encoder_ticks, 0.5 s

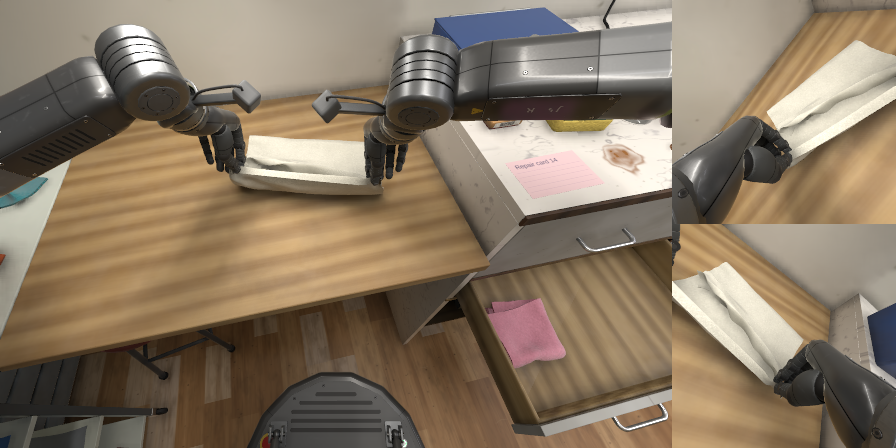R joints 116 30 -108 108 -105 69 -103, 503 -68 875, -17 -1 -99, 98 8 -17, 0, tips 15 40 125, 22 51 126, 4 48 125, -12 47 122, -28 49 110. L joints 89 48 -72 110 65 -86 54, 517 184 879, -17 1 -99, -98 8 17, 0, tips 18 -48 121, 21 -58 126, 4 -48 122, -12 -49 122, -27 -50 109. Torso joints 192. Base. Head 0 48. Camera 145 1 1262, 55 0 -84, 0 -100 0
3372,2390,823,3277,853,2835,882,0,15,40,125,22,51,126,4,48,125,-12,47,122,-28,49,110,3056,2592,1224,3298,2785,1071,2667,0,18,-48,121,21,-58,126,4,-48,122,-12,-49,122,-27,-50,109,192,0,0,2048,2048,2594

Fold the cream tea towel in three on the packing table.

3372,2385,828,3256,870,2836,860,0,22,86,96,18,23,112,6,37,118,-12,47,122,-28,49,110,3062,2581,1224,3277,2790,1064,2655,0,22,-80,99,19,-30,113,5,-42,119,-12,-48,122,-27,-50,109,192,0,0,2048,2048,2594
